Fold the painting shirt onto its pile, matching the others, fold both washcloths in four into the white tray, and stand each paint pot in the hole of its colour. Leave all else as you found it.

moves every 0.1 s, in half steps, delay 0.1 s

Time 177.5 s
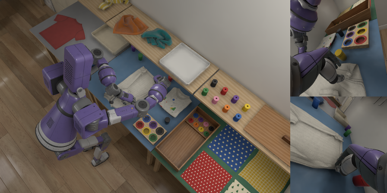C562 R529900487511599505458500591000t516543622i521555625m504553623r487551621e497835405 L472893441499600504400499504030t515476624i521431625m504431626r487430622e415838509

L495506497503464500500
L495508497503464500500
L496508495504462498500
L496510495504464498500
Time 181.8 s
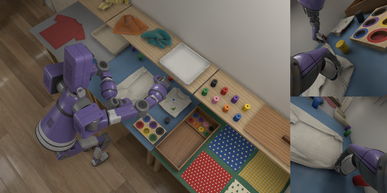C562 R529900487511599505458500591000t516543622i521555625m504553623r487551621e497835405 L469902437499600509413503451000t516457621i521442624m504443624r487443622e424851492

Lt500494498i499506498m500502499r500502500
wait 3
Lt501494498
L500496500
L499490502500504500500
L500480503499508502500m500502500
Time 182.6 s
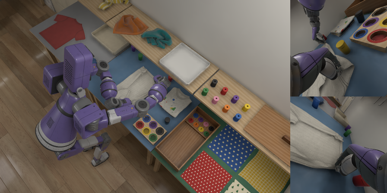C562 R529900487511599505458500591000t516543622i521555625m504553623r487551621e497835405 L469902437499600509413503451000t516457621i520442624m504444624r487445622e424851492

L501472506499512502500e500474520
L500466507498516503500i500507498
L500466507498516503500t501493498r500501500
L501466506498514503500
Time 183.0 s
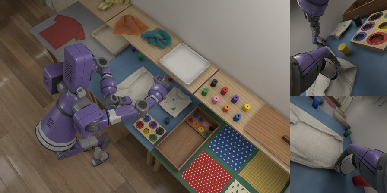C562 R529900487511599505458500591000t516543622i521555625m504553623r487551621e497835405 L469896438498600508409501459000t516457621i521442624m504444624r487445622e424847496

L501472506500512503500
L500480503500510503500i500508497m500502499r500501500
Lt500493497
hold
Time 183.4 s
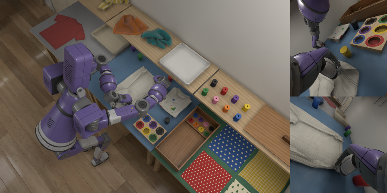C562 R529900487511599505458500591000t516543622i521555625m504553623r487551621e497835405 L469891439497600508406500467000t516456622i521442625m504445624r487447622e423843499

hold
hold
Li499508498
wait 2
Lt501492497m501502500
Lr500501500
L499496502
R498494503500500497500 L498482506t501491497i500508497m500502499
R494490505496500495500 L497470510503500500500
